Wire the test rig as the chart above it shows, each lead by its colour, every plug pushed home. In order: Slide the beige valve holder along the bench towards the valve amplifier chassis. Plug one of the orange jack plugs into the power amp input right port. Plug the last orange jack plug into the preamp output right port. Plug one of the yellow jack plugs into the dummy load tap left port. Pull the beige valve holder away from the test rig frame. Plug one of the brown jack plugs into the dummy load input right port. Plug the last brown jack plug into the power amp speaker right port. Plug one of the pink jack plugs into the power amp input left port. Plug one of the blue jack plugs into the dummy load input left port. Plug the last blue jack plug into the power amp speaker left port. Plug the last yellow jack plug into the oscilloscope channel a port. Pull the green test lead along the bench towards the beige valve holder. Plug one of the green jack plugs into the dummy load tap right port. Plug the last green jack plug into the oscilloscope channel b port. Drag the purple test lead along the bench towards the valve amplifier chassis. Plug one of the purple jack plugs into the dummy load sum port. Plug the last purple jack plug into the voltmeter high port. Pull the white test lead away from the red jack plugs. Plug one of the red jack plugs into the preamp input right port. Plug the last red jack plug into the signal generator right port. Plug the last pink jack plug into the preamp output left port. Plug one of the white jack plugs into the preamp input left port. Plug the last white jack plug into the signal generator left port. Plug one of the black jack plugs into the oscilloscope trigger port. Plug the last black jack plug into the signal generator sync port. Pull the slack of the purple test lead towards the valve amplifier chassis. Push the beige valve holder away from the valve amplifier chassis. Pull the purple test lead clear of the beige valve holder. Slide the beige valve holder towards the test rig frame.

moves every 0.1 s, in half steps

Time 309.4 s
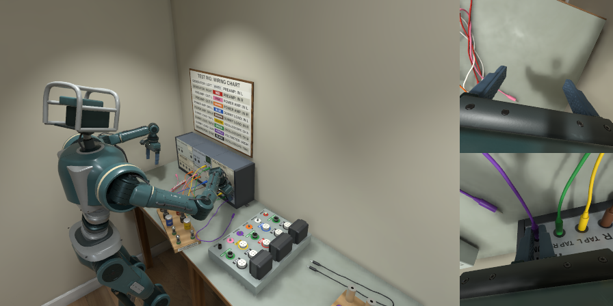C527 R495733570529592525434500576010e469680481 L370711640485598486430500572098e312664614

hold
R524500518
hold
R522500516
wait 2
R511500507
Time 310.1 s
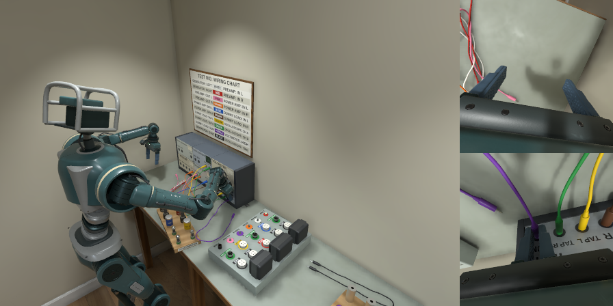C527 R495733570529592525434500575010e469680482 L370711640485598486430500572098e312664614

R500500498
R498500498
R498498498502500498515
hold
hold
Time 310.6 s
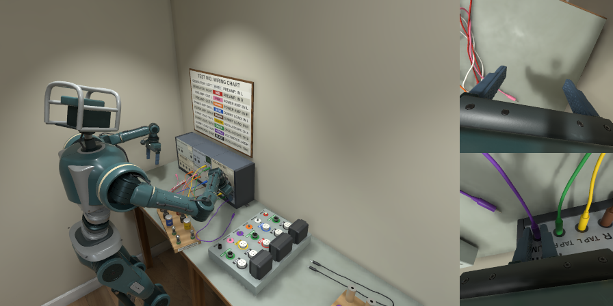C527 R495733570531591527434499575020e469681480 L370711640485598486430500572098e312664614

hold
hold
R496496496
R491488493498500502500
R487476487
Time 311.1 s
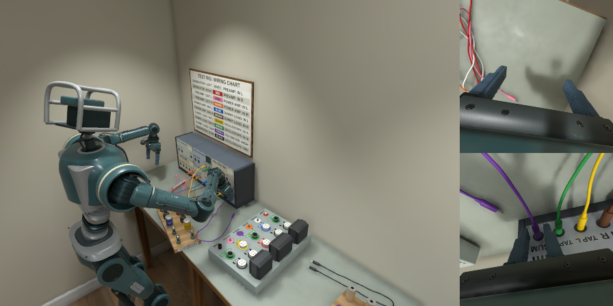C527 R494732569530591527435500576025e469680479 L370711640485598486430500572098e312664614

R480464484498500502500
R474454478496500502500
R472446477496500502500
R470436475498500502500e516478480
R469428473e518474480
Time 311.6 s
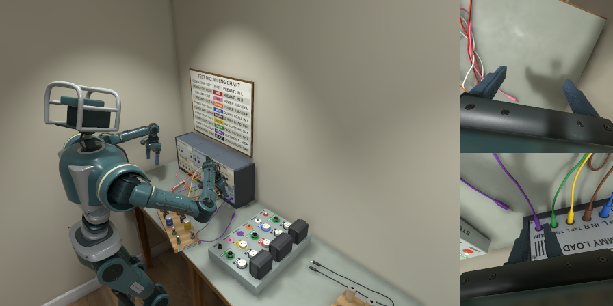C527 R487718563529592525434500576025e473677474 L370711640485598486430500572098e312664614

R472422477e515472489
R478422482
R485436489
R493458495
R498480498
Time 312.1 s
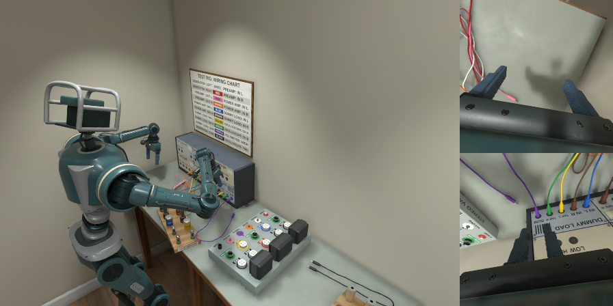C527 R482700558529592525434500575025e476670473 L370711640485598486430500572098e312664614

R500494500
hold
R500500500
hold
R504506496500496500500
R511514493500490500500
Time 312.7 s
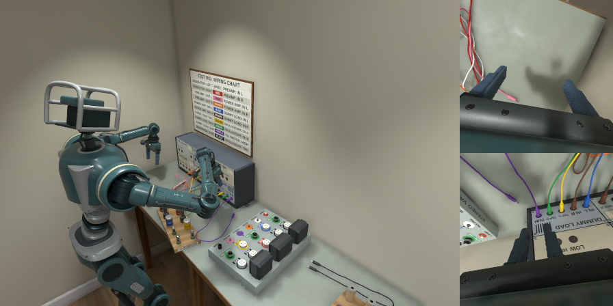C527 R482700558528592526433500574025e476670472 L370711640485598486430500572098e312664614

R519522488500480500500
R527530483500474500500
R530536479502472500500
R530538477502470500500
R530538477500468500500
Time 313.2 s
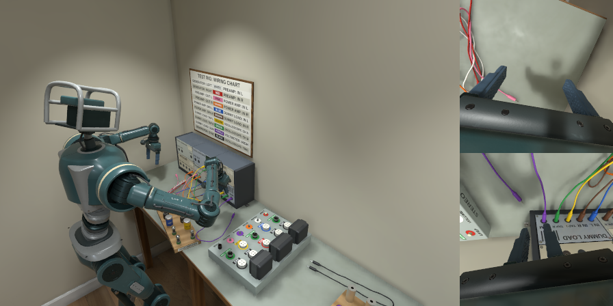C527 R490709553521592533416500554025e477672462 L370711640485598486430500572098e312664614

R532536479500468500503
R532538477500468500500
R530540477502470498500
R524544482500474498500
R519548486500480500500
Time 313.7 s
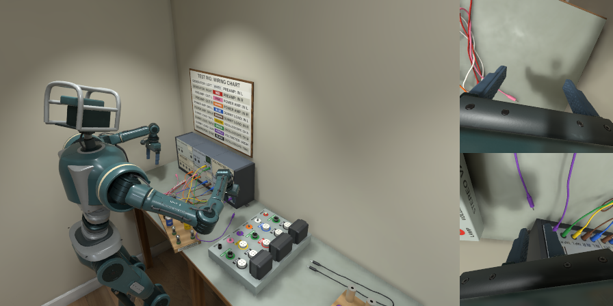C527 R498720547512592537404500529028e476673453 L370711640485598486430500572098e312664614

R509556493500488500500
R504556496
R500544500
R500528500500500500500
R500514500
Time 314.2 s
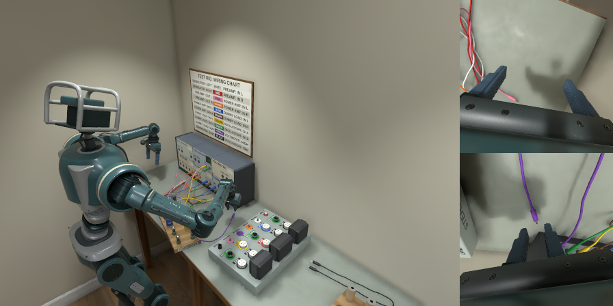C527 R499732546510592538403500526028e474677453 L370711640485598486430500572098e312664614

R500504500
hold
hold
R502512504
R505526508
R505540512
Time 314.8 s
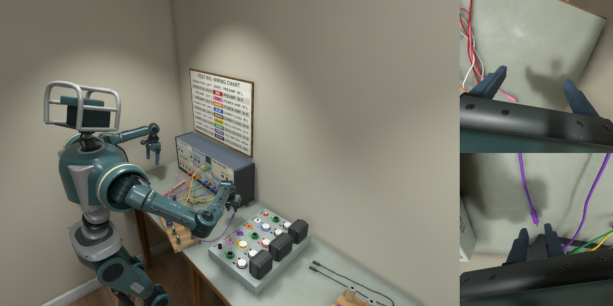C527 R499735547510592538403500526028e474678454 L370711640485598486430500572098e312664614

R505546514
R503542510e495510514
R502532504
R500522500
R500516498
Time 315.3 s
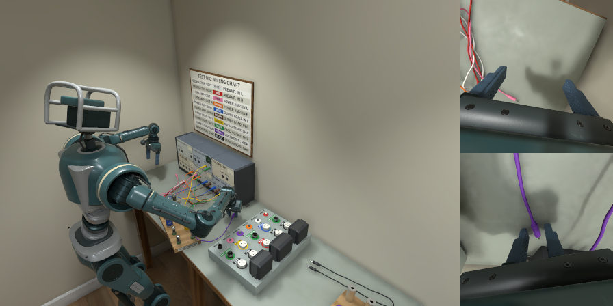C527 R500745549510592538403500526028e472681458 L370711640485598486430500572098e312664614

hold
R502506500
R500506500500500500472
hold
R502506500
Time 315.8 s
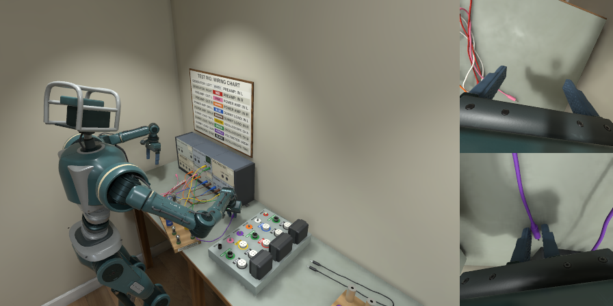C527 R500745549510592538403500526014e472682458 L370711640485598486430500572098e312664614

hold
hold
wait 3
R502492498
R504472498
R508442495
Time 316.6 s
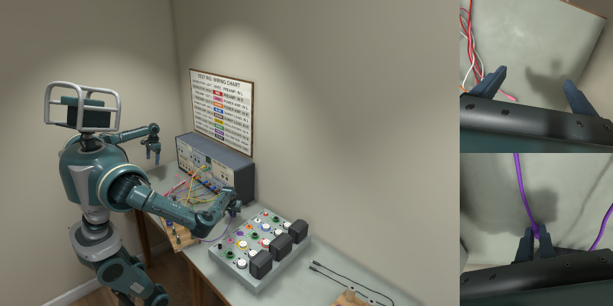C527 R500743549510592538403500526010e472681457 L370711640485598486430500572098e312664614

R507420491500502500500
R507408489500506500500
R509402491500508500500
R509404491498512502500
R507404491500514502500
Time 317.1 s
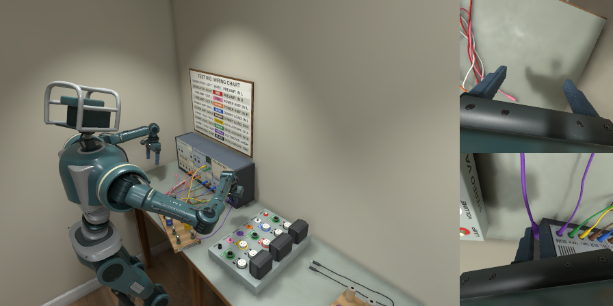C527 R503718546512592537405500532010e477672453 L370711640485598486430500572098e312664614

R505402491500516500500e516458497
R507404491500516500500
R505408493500516500500
R500412498500518500500
R481428510500520500500
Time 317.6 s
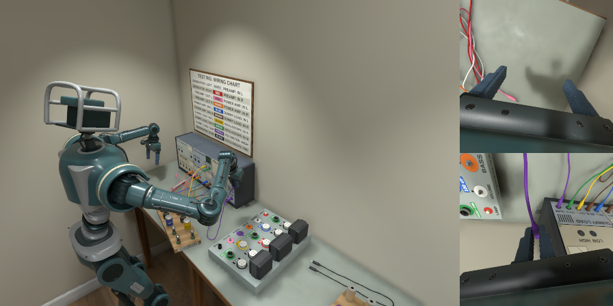C527 R504692544518592535412500547010e480662454 L370711640485598486430500572098e312664614

R462448524500520500500
R441470540498522500500
R428490551498524500500
R429508559500524500500
R435524560502524500500
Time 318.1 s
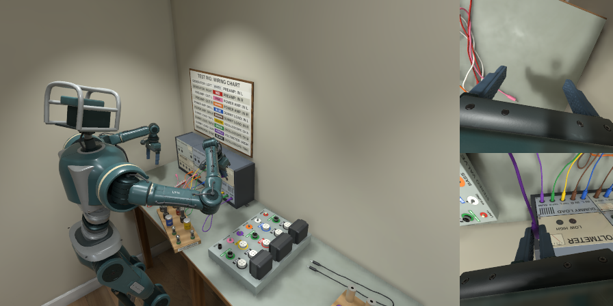C527 R488685555525592529424500565010e480662469 L370711640485598486430500572098e312664614

R447542559502522500500
R461554556502518498500
R482554546502512498500
R501550532502508500500e488514521
R512546523
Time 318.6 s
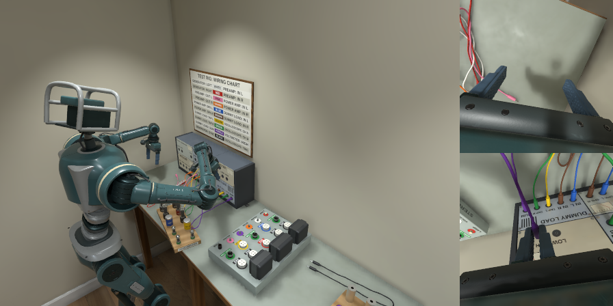C527 R480698569531591526435500576010e475667482 L370711640485598486430500572098e312664614

R518540516
R515530513
R511518507
R504508504
hold
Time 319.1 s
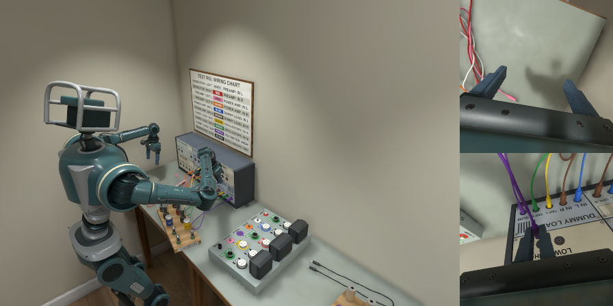C527 R483705572531591527435500576010e473670484 L370711640485598486430500572098e312664614

hold
R504500502
R509500505
R513500511
R515500515500498500500
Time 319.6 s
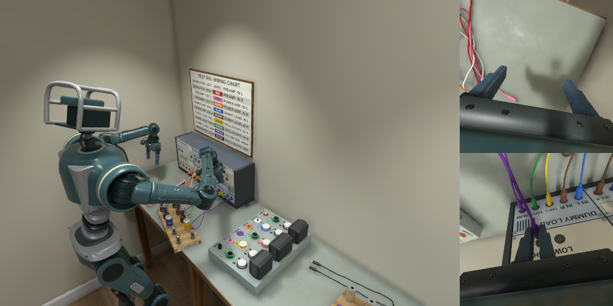C527 R485705574530592526435500576010e473669485 L370711640485598486430500572098e312664614

R515500515
R515500513
R517500514
R522500518
R520500516
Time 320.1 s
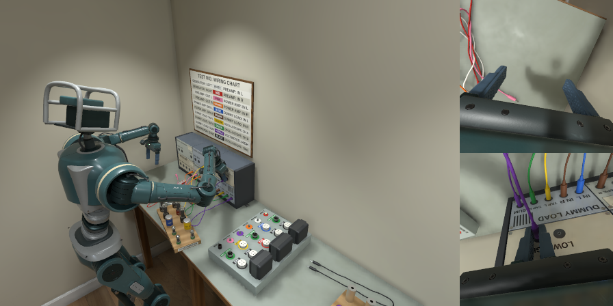C527 R489705577529592526434500575010e472668488 L370711640485598486430500572098e312664614

R520500516
R515500513
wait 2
R519502514
R522502516
R522502518
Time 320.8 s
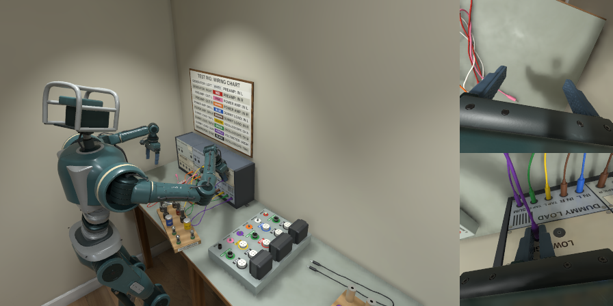C527 R489705577529593525434500575010e471667489 L370710640485598486430500572098e312664614

hold
hold
R511502509
R500502500
R498500498
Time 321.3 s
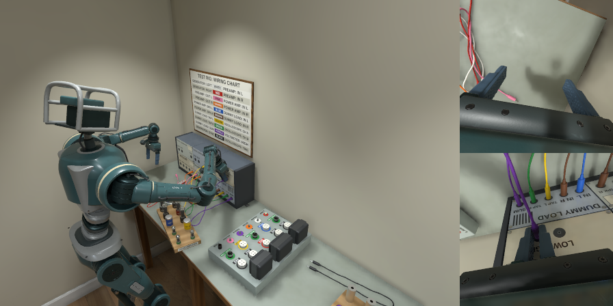C527 R489705577530592526434500575010e472668488 L370711640485598486430500572098e312664614

R498500498502500498514
hold
hold
hold
hold
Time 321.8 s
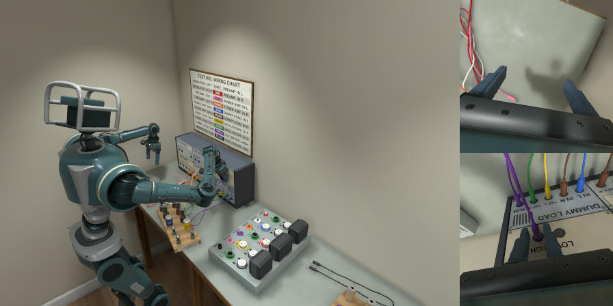C527 R489705577530592526434500575024e472668488 L370711640485598486430500572098e312664614

R496494496
R491486493
R487476489498500502500
R480466484496500502500
R476454480496500502500e511478493
